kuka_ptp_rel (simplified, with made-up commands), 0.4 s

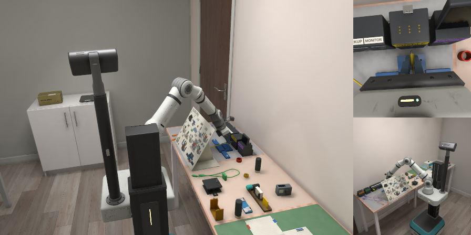R joints 61 41 96 -32 23 56, 338 -596 54, 1 -44 -90, -100 -2 0, 11. Torso joints 453. Base. Camera -1119 49 900, 90 -18 -39, -21 -98 -3

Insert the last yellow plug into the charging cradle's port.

PTP_REL {A1 0.56, A2 0.74, A3 -1.71, A4 2.13, A5 0.67, A6 -2.59}
GRIP(0.3)
